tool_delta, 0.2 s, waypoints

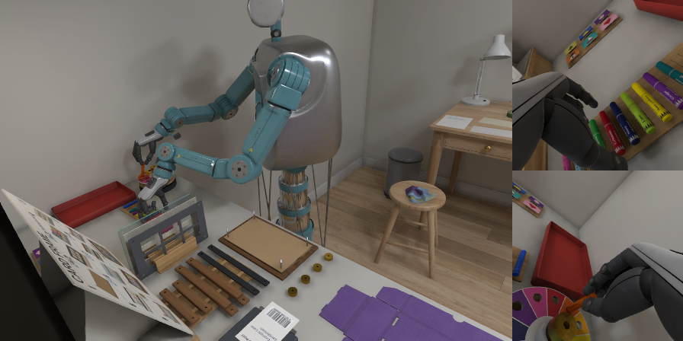R -503 555 1225, -30 95 -11, -88 -31 -36, 2, tips 15 36 124, 24 53 126, 7 55 125. L -410 644 975, 0 100 1, 65 0 76, 55, tips 15 1 124, 15 -95 125, 6 -44 74. Base. Camera 1496, -3 46 89, 100 8 0

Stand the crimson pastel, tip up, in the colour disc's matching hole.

R499504503510500500498t501511497i498493498m500495498 L500500508501500500501t500499500i500499500m500500500 B500501500
